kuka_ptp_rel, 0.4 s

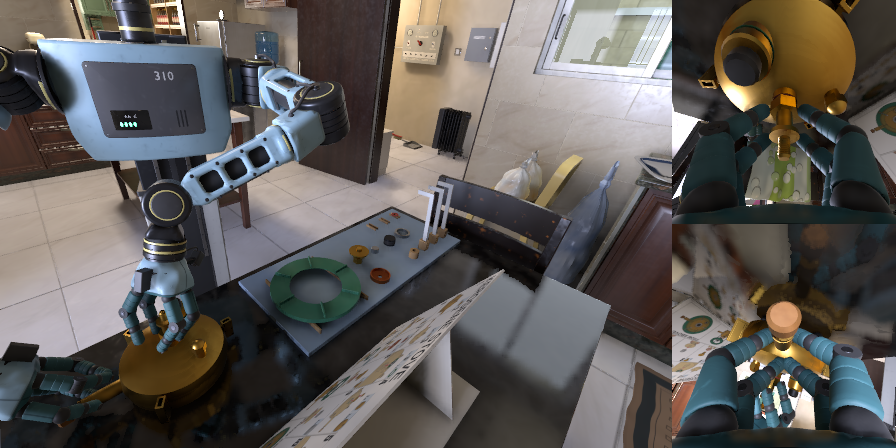R joints 45 42 -66 70 -63 62 -27, 494 -131 818, -5 78 -63, -88 -33 -34, 14, tips 19 -16 130, 19 14 130, -19 5 131, -19 -5 131. L joints 88 19 -110 99 -114 54 142, 475 -32 876, 29 -24 -93, 62 78 0, 28, tips 19 22 131, 19 -22 131, -19 -22 131, -19 22 131. Torso joints 721. Base. Camera 892 77 1302, -78 37 -51, 40 92 5

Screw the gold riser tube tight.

R: PTP_REL {A1 0.01, A2 0.04, A3 0.01, A4 0.06, A5 0.00, A6 0.01, A7 0.03}
R: GRIP(0.0)
L: PTP_REL {A1 0.23, A2 -0.02, A3 -0.18, A4 0.25, A5 -0.25, A6 -0.01, A7 1.07}
L: GRIP(23.6)
L: SET_thumb({thumb_x 0.0, thumb_y 0.8, thumb_z 0.1})
L: SET_index({index_x 0.0, index_y -0.1, index_z 0.0})
L: SET_middle({middle_x 0.0, middle_y 5.4, middle_z 0.0})
L: SET_ring({ring_x 0.0, ring_y -3.4, ring_z 0.0})
